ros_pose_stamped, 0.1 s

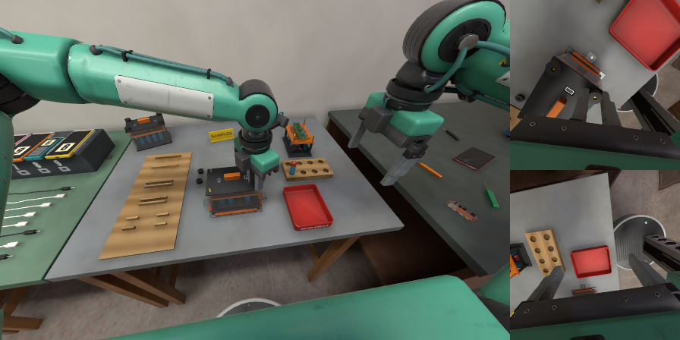R 372 -297 215, -1 0 -100, -100 0 1, 110. L 427 -57 116, 0 0 -100, -88 -47 0, 20. Base. Head -8 45. Camera 135 -14 456, 70 -10 -71, -14 -99 0
right_pose: {position: {x: 0.3722, y: -0.2968, z: 0.2151}, orientation: {x: 0.707, y: -0.707, z: -0.001, w: 0.003}}
right_gripper: {position: 0.1100}
left_pose: {position: {x: 0.4269, y: -0.0569, z: 0.1160}, orientation: {x: -0.856, y: 0.517, z: -0.002, w: 0.000}}
left_gripper: {position: 0.0201}
base: {forward: 0.0000, left: 0.0000, turn_left: 0.000}
head: {pan: -0.144, tilt: 0.779}

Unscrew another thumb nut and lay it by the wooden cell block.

right_pose: {position: {x: 0.3723, y: -0.2965, z: 0.2150}, orientation: {x: 0.707, y: -0.707, z: -0.001, w: 0.003}}
left_pose: {position: {x: 0.4262, y: -0.0567, z: 0.1161}, orientation: {x: -0.961, y: 0.278, z: -0.001, w: 0.001}}
left_gripper: {position: 0.0005}
base: {forward: 0.0002, left: 0.0001, turn_left: 0.000}
head: {pan: -0.142, tilt: 0.779}
